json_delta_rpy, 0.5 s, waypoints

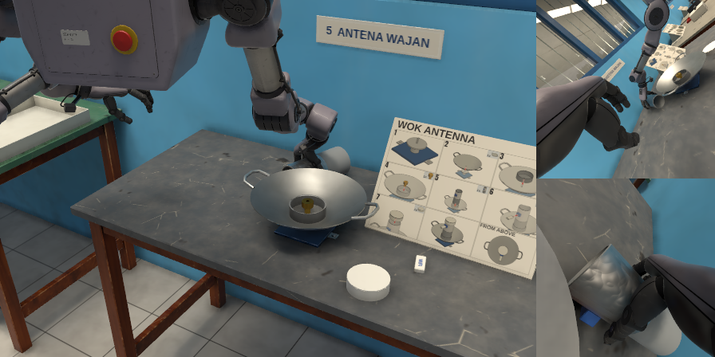R 577 -256 819, 10 -26 -96, 64 75 -14, 96, tips 15 -13 123, 26 104 125, 5 106 126, -16 106 122, -40 102 103. L 356 172 1069, 39 -38 -84, -27 82 -50, 49, tips 15 -15 124, 23 -79 125, 5 -79 125, -14 -79 122, -35 -80 109. Base. Camera -924 -493 1642, 85 21 -49, 23 -97 -2

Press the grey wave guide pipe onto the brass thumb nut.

{"right": {"position": {"x": -0.8, "y": -0.4, "z": -0.9}, "thumb": {"thumb_x": -0.3, "thumb_y": 1.2, "thumb_z": 0.7}, "index": {"index_x": 0.3, "index_y": 1.8, "index_z": -0.9}, "middle": {"middle_x": 0.0, "middle_y": 0.2, "middle_z": 0.0}, "ring": {"ring_x": -0.3, "ring_y": 0.0, "ring_z": 0.0}, "little": {"little_x": -0.3, "little_y": 0.0, "little_z": 0.0}}, "left": {"position": {"x": -0.3, "y": -0.1, "z": 0.0}, "grip": 0.52, "thumb": {"thumb_x": 0.1, "thumb_y": 0.2, "thumb_z": 0.0}, "ring": {"ring_x": 0.1, "ring_y": -0.2, "ring_z": 0.0}, "little": {"little_x": 0.1, "little_y": -0.2, "little_z": 0.0}}, "base": {"forward": 0.0, "left": 0.1, "turn_left": 0.0}}
